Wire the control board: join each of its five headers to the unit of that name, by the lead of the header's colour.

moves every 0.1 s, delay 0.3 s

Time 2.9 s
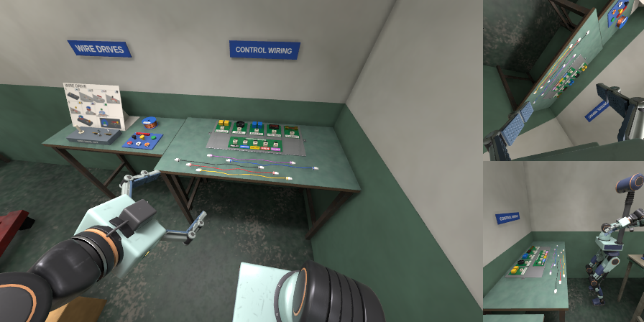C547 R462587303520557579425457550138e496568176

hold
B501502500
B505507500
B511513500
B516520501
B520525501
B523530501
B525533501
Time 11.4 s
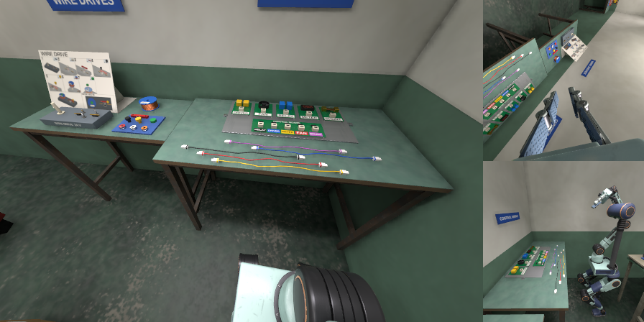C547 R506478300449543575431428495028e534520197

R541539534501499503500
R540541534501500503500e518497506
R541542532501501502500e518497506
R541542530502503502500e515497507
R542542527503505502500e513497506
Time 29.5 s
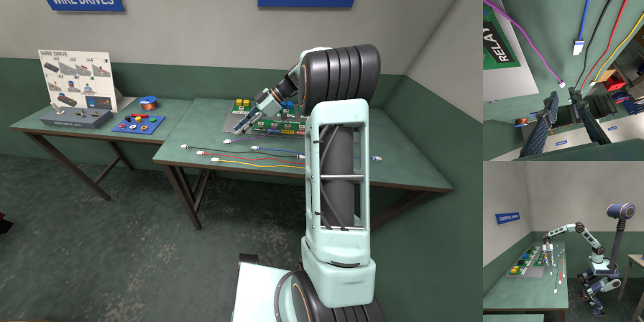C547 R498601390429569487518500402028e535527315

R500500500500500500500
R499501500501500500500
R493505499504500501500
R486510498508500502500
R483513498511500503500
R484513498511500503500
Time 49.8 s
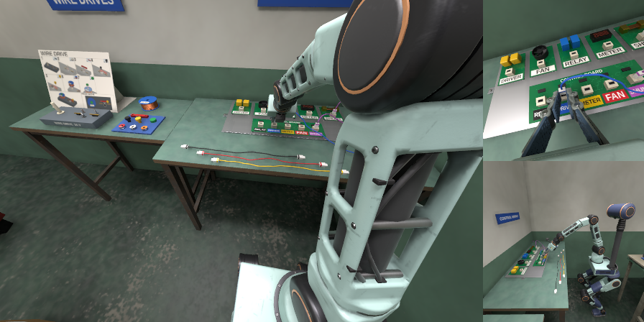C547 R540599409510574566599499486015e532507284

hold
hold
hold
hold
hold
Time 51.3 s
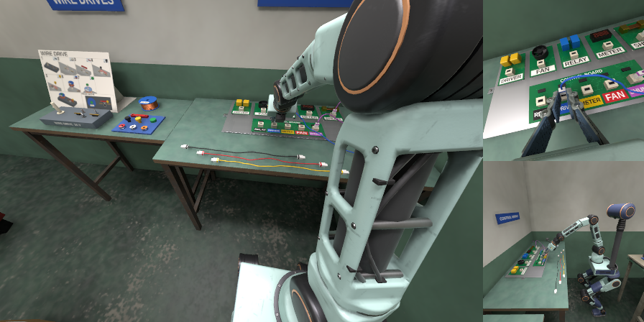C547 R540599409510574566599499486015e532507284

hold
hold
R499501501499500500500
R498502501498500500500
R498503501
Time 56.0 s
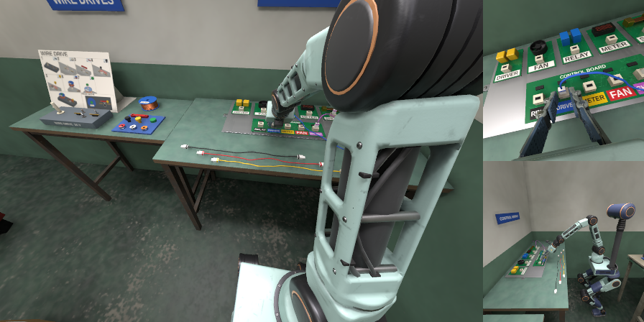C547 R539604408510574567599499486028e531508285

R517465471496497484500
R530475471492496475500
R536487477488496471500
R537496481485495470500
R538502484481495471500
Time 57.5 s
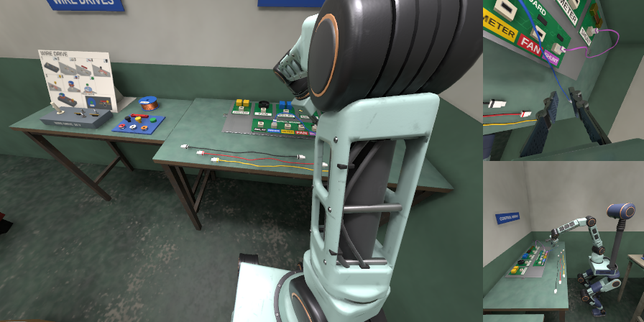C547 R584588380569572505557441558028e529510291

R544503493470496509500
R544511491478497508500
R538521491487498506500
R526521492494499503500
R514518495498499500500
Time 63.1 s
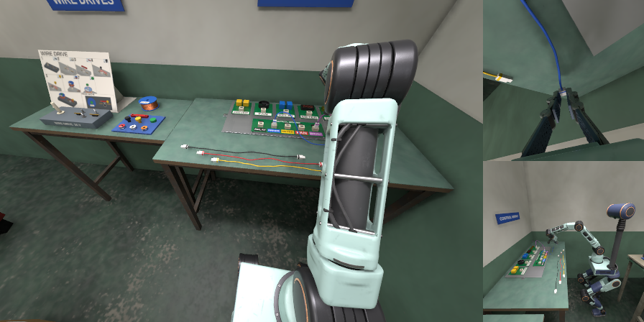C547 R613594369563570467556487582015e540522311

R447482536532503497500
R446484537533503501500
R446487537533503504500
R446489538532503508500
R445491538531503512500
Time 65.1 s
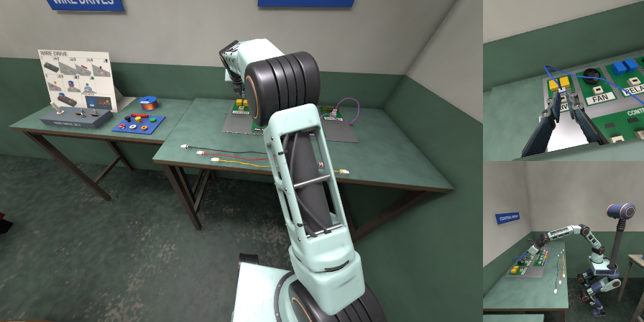C547 R501591447512571569599497486015e513531315

hold
hold
hold
hold
hold
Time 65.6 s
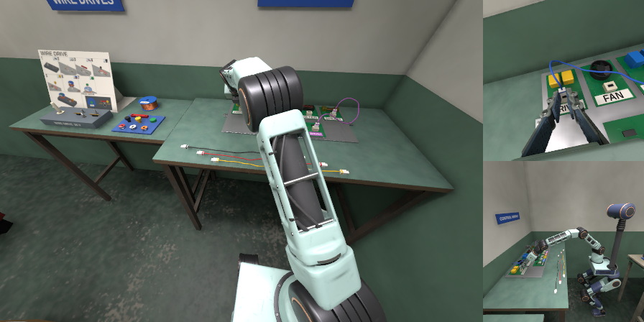C547 R500600449511571569599498486015e512533316

R500501500
R501503500500500501500
R501505500
R500505500
R499504500
R500504500
R500504500
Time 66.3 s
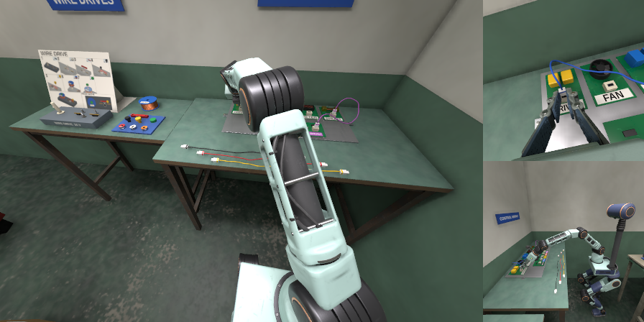C547 R501601449511571569599499486015e512534317

R500504500
R500506499
R500508499
R500510499
R500512499497500501500
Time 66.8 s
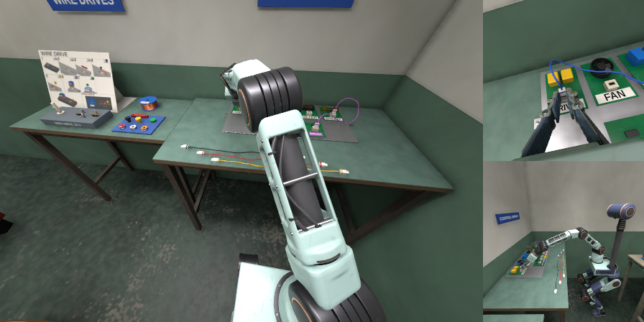C547 R500602450511571570599499486015e511534317

R500514499
R500517499496501500500
R500519499495501500500
R500521499
R501523500495500500500
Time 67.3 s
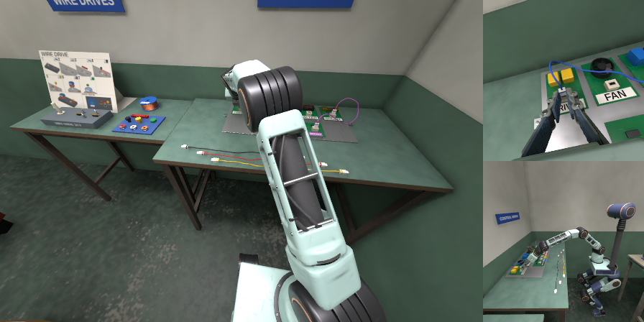C546 R500603450510570571599500486015e511534317

R500503502500500500500
hold
hold
hold
hold
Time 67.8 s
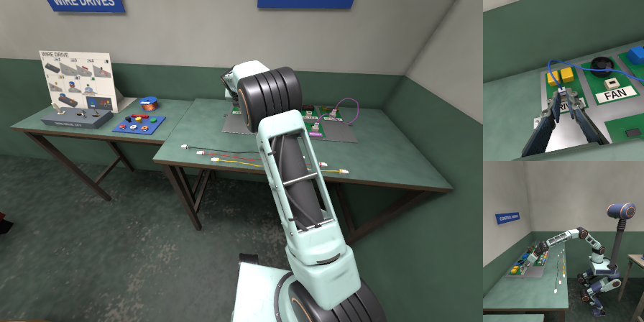C547 R500603449510570571599500486015e511533316

hold
R500497501
R500493501
R500493500
R500496500
hold
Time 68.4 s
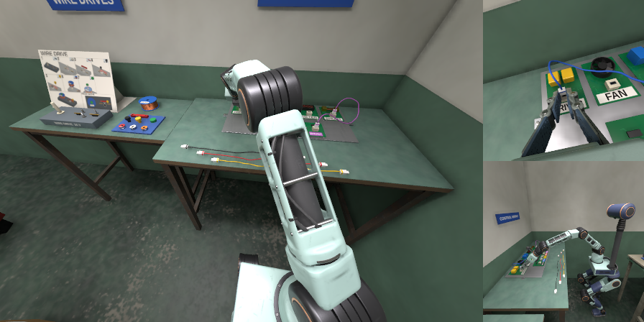C547 R500602450510571570599500486015e512533316

R500500500
hold
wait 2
R500501500499500500500
R500504499497500501500
R500506498496500501500
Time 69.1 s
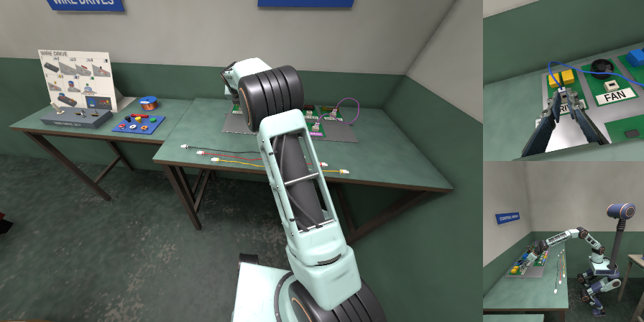C547 R500601450510570570599500486015e512533316

R500506498496500501500
R500505499496500501500
R501505499
R501506499
R500508499
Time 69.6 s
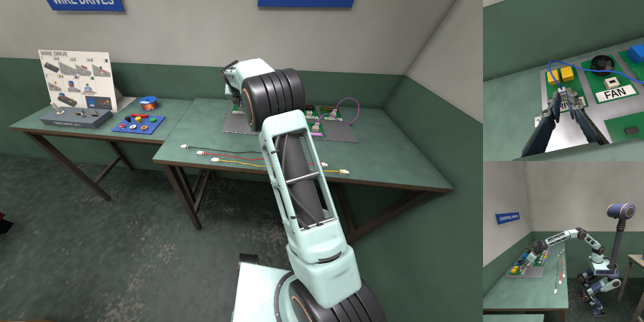C547 R500603449509575566599501486015e514535319

R500509499
R500511499
R500512499
R500514499497500500500
R500516499
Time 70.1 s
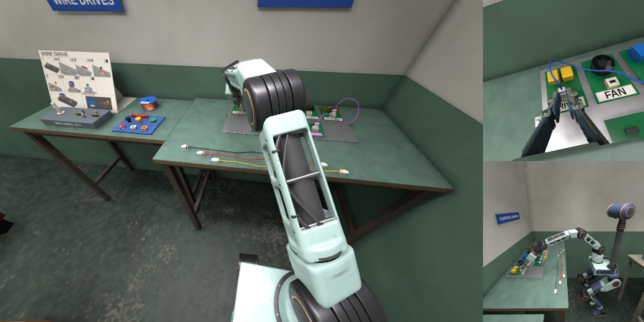C546 R500603449508574567599501486015e514535319

R500518499496500500500
R500521499
R500523499495501500500
R500503502499500500500
hold
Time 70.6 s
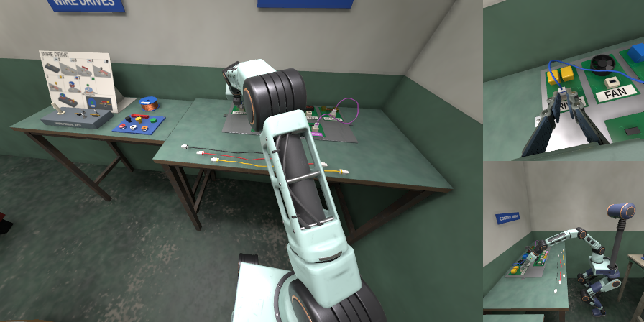C546 R500603450508574567599502486015e514535319

hold
hold
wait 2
R499497502
R499493502
R500493501
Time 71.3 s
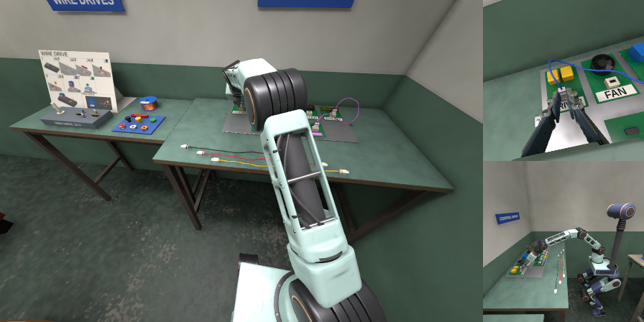C547 R500603449508574566599502486015e514534319

R501497500501500500500
R500500500
hold
hold
R500502500
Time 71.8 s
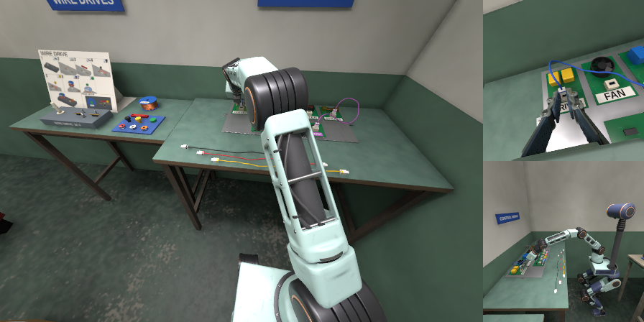C547 R500601449508574567599502486015e514534318

R500505500499500499500
R500507500
R500506501499500499500
R500506500498500499500
R500507500
R501508500
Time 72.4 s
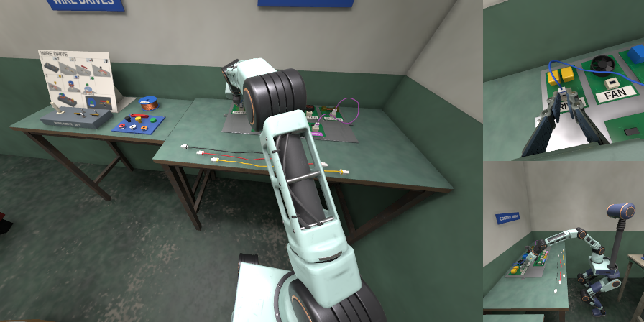C547 R500603449509574566599501486015e514535319

R501509500
R501511500
R501512500
R501514500
R501515500
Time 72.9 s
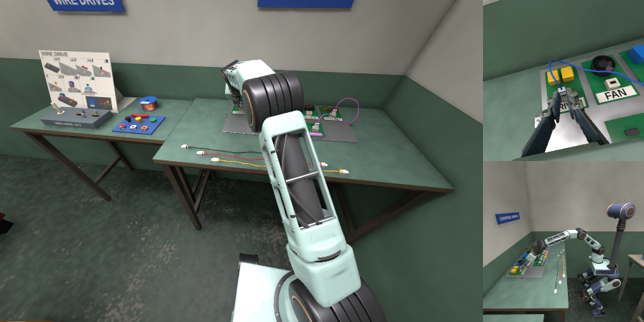C546 R500603450509574566599500487015e513535319

R501517500
R501519500
R501521500496501500500
R501524500495501500500
R500503502500500500500
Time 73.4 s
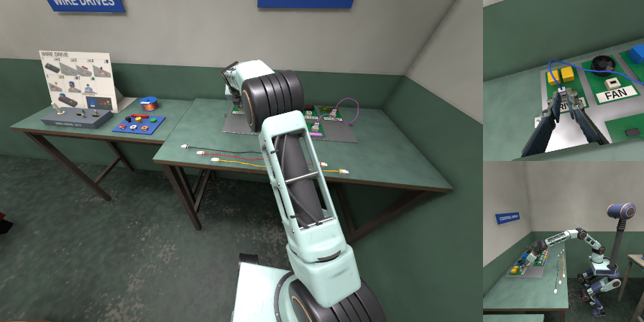C546 R500603450509573567599500487015e513535319

hold
hold
hold
hold
hold
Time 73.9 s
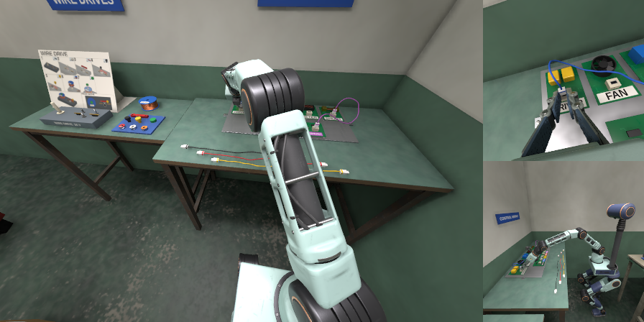C547 R500603450509573568599500487015e513535318

R500498500
R500493500
hold
R500497500
hold
hold
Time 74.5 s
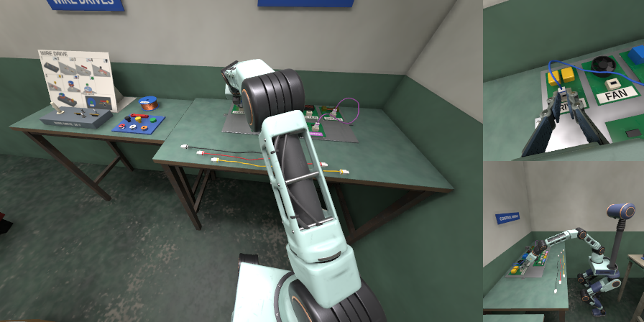C547 R500601450509573568599500486015e513534318

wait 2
R500501499
R501503497
R501504497
R500504498
R500503500499501500500
R500503500
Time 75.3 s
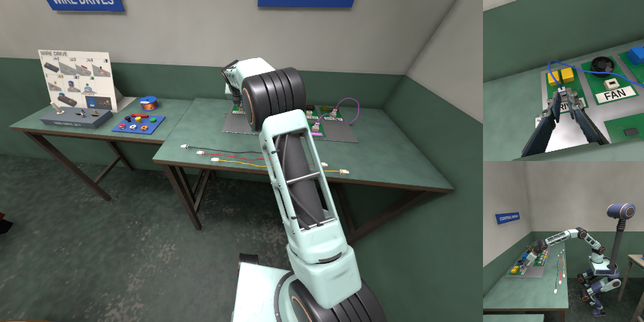C547 R500602449509573568599500487015e513534317

R500505500
R500506499
R500507499
R500509499498500500500
R500511499
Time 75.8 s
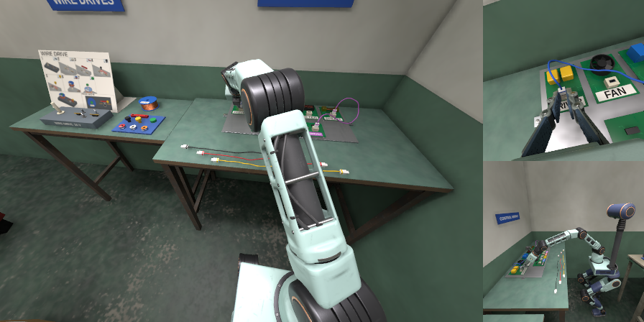C547 R500604449509573568599501486015e513534318

R500513499497500500500
R500514499
R500516499496500500500
R500518499
R500519499495500500500
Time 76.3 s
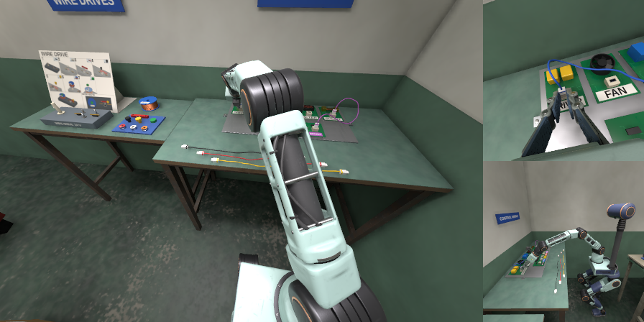C546 R500604449509573568599501486015e513535318

R500519498
R500521498495500500500
R500524498
R500503502500500500500
hold
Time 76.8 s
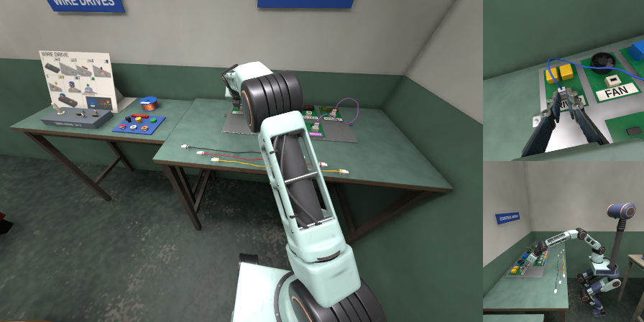C546 R500605450509574567599501486015e513535319

hold
hold
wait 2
R500501501
hold
hold
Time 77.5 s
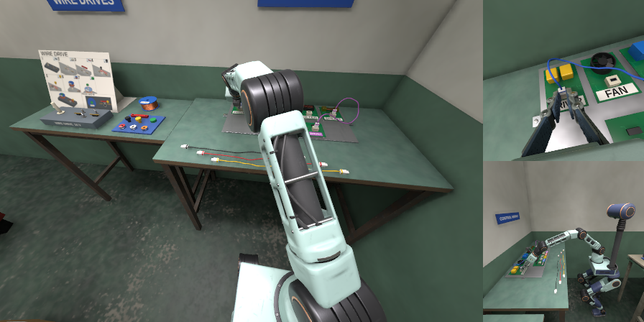C547 R500605449509574567599500486015e513535318

hold
R500500500
hold
hold
hold
R500500500500500500513
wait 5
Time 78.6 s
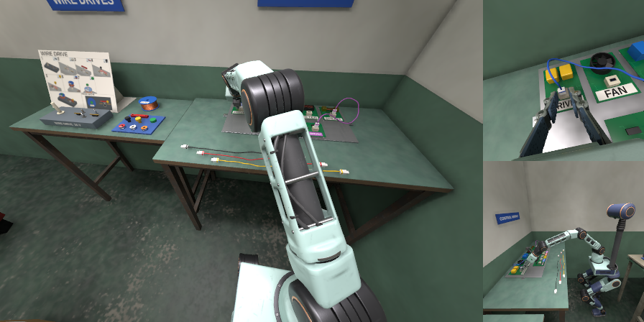C547 R500605449509574567599500486028e513535318

R500492500
R499482499
R499468496502500500500
R499457494503499501500
R499448492506498501500
R500446492507497500500
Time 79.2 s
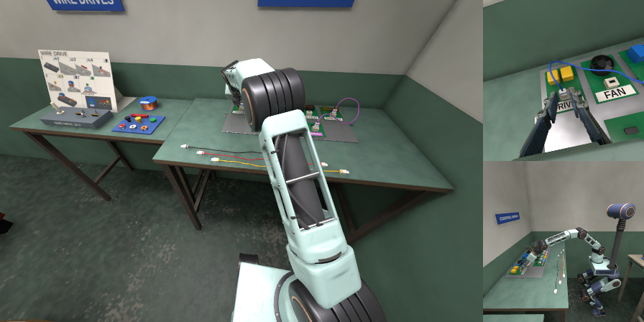C547 R500600448509574567599501486028e514532316

R499445492507496495500
R500444493506495490500
R499445490504494484500
R504447486501493477500
R509455477497492472500
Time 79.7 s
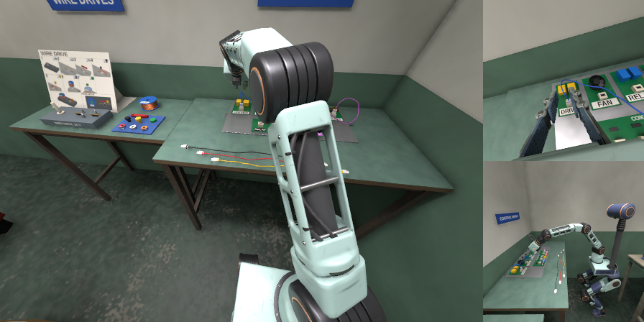C547 R500571444508565575600498492028e516522306

R516466468493493470500
R521480461489494471500
R524493458485495471500
R525501457481496472500
R525504457479497475500
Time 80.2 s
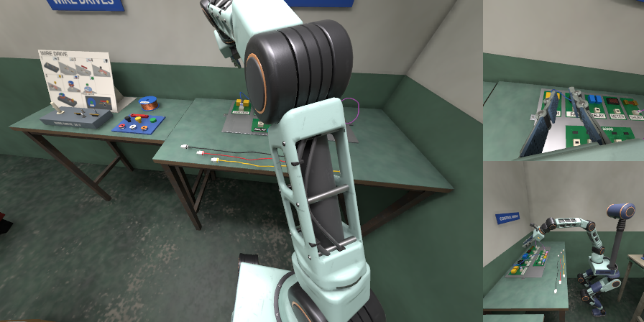C547 R503549434524561576591458505028e514517298

R525509457476498477500
R524513459474498479500
R523518460472497480500
R524522461471497482500
R523528462470496484500
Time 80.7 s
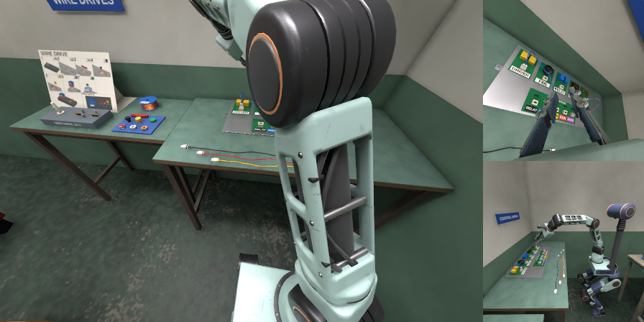C547 R518548409551567554557426537028e515513290

R522534464470495487500
R521539466469493489500
R520541469468493491500
R520544470468493493500
R519546471470493496500
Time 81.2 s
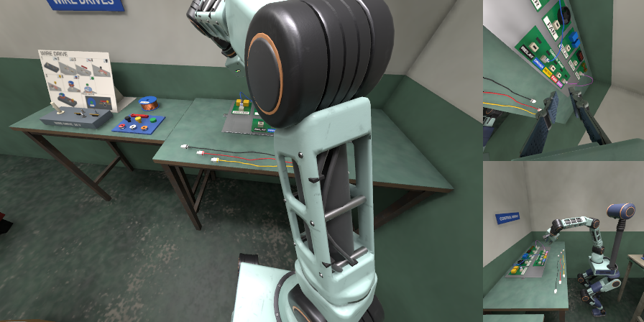C547 R530562388568569523531444577028e515513291

R521548470474494499500
R521549472479495500500
R521546479487497501500
R519540487494499501500
R515530493497500501500
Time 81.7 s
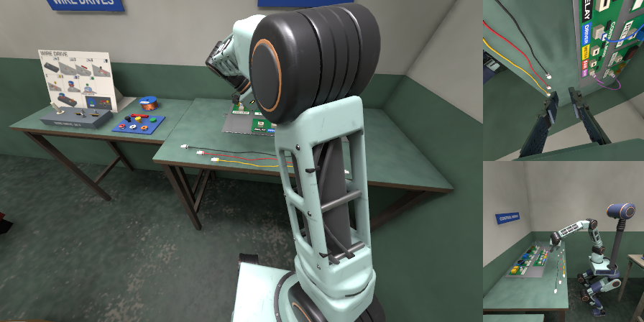C547 R541587372574568495515490598028e517515295

R509519497
R504509499
hold
R500500500
hold
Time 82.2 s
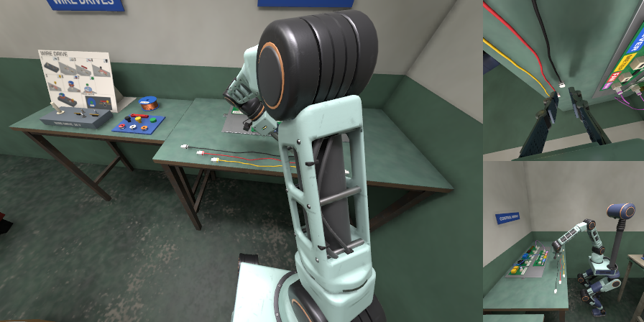C547 R549604367573567490513500599028e518516298

R501501500
R506504499
R512509498500500500495
R514511497
R513511497
R510509498
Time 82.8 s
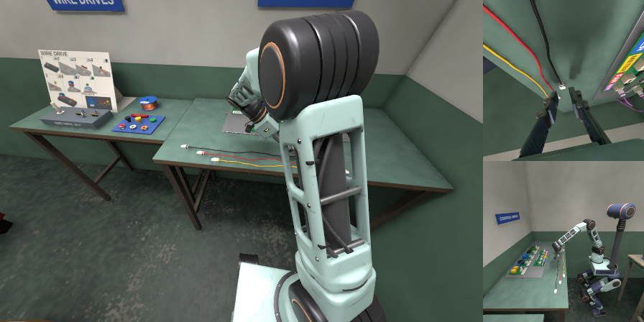C547 R552606366573568490513500599027e519516298

R506508499501500500500
R504507499
R503506499
R502503500
hold
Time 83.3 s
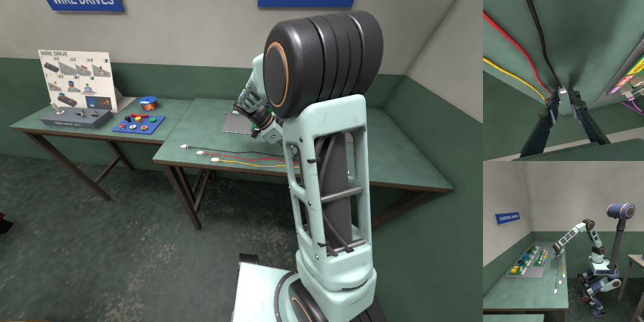C547 R557611365573568491513499599023e520516299

R500500500
R500500500500500500477
hold
hold
hold
hold
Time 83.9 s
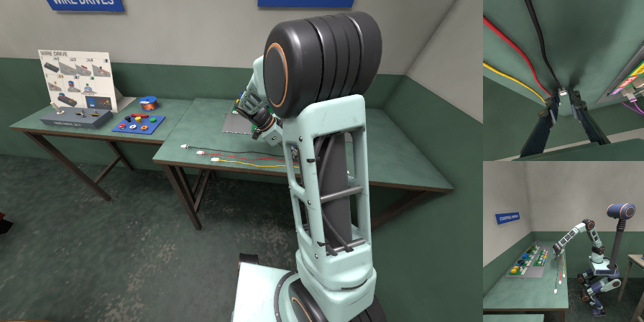C547 R557612365573568491513499599021e520516299

hold
hold
hold
R497490501
R493480502502501500500
R488470506511503500500
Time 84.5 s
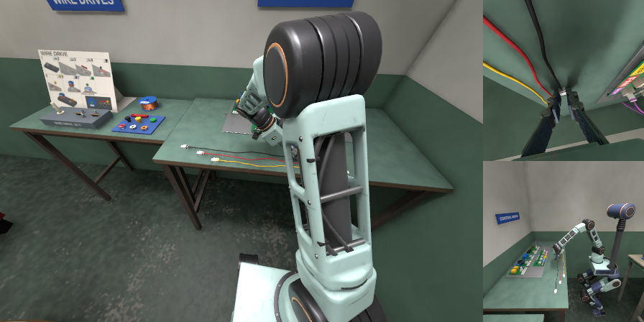C547 R557612365573568491513499599015e520516299

R485466511520505499500
R485468513528507501500
R486476515532509503500
R488481516532509506500
R488484517531509509500
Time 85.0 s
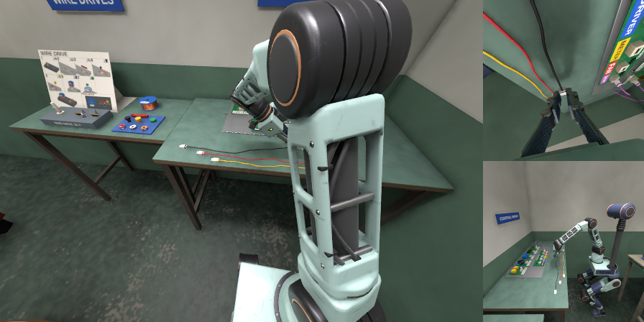C547 R552598369573568501518479596015e521511289

R488484517531509512500
R487485518530509514500
R486487519529510517500
R485489520527510520500
R484491520525509522500
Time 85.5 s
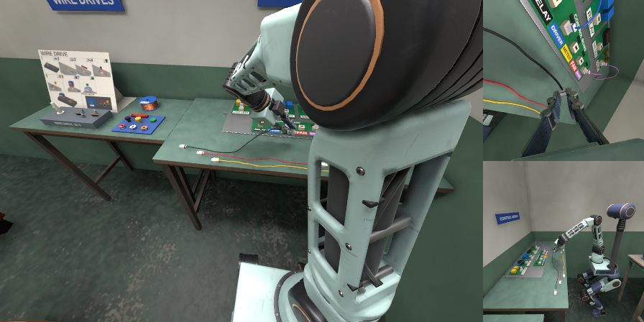C547 R545588378565570531541434564015e525505278

R483493520523510524500
R482496520520510526500
R482498520518510527500
R482501520516510528500
R481505521514510530500
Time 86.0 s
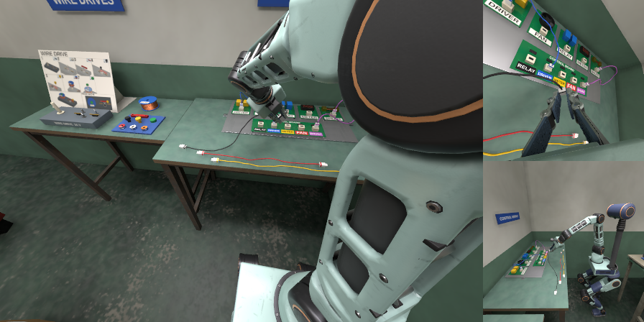C547 R537583387547571552572435524015e528504272

R480511524511511531500
R482517527508510529500
R487527529504506520500
R494533526502503510500
R498531519
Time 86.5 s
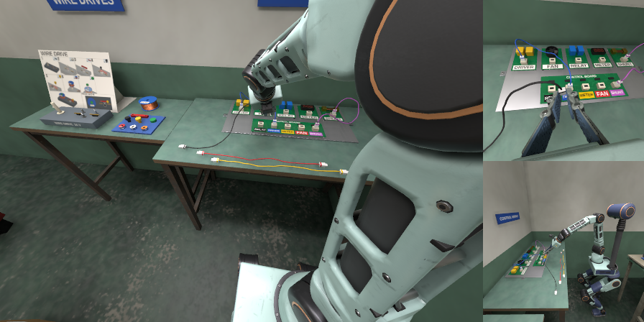C547 R526586401517573566598485490015e529504275

R500522512
R501511505
hold
hold
R500500500
